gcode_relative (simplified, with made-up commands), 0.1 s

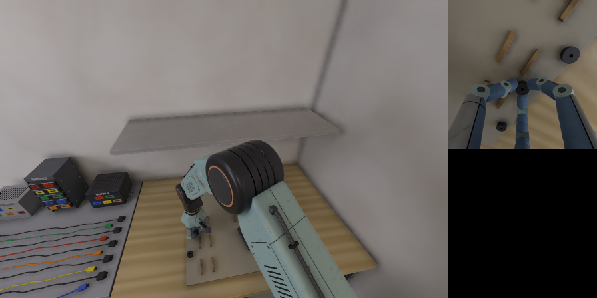R 484 243 31, 1 1 -100, -6 100 1, 19, tips 0 -17 146, 15 9 146, -15 9 146. Base. Camera 57 196 734, 81 -14 -57, -17 -99 0

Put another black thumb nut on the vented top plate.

G91 G1 X-3.1 Y-8.0 Z12.6 A0.0 B0.0 C3.0 S4.3
